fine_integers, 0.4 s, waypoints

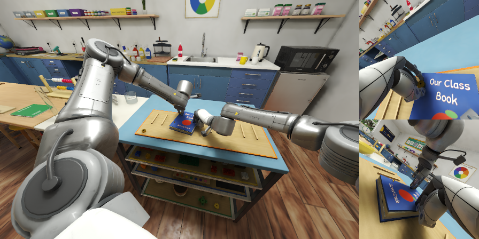R 632 348 41, 23 50 -83, 35 76 55, 0, tips 22 48 87, 18 55 136, 6 47 81, -11 36 72. L 657 469 49, 0 0 -100, -60 -80 0, 16, tips 16 -35 133, 26 -71 136, 4 -65 134, -11 -46 60. Base. Camera 121 56 489, 63 50 -59, 62 -78 0
63217,34794,4101,6207,28280,8571,0,2250,4760,8660,1791,5549,13562,641,4728,8058,-1092,3581,7218,65730,46932,4936,-29734,10011,7,1638,1613,-3524,13310,2623,-7081,13565,371,-6483,13439,-1075,-4635,5996,0,0,0

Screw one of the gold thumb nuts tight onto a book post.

63243,34832,3095,6212,28342,8417,0,2282,4764,8646,1879,5144,13437,638,4726,8070,-1094,3573,7217,66055,46997,4904,-29858,9673,20,2908,1504,-2810,13339,2591,-7616,13469,459,-7364,13500,-1075,-4535,6395,5,-3,-4
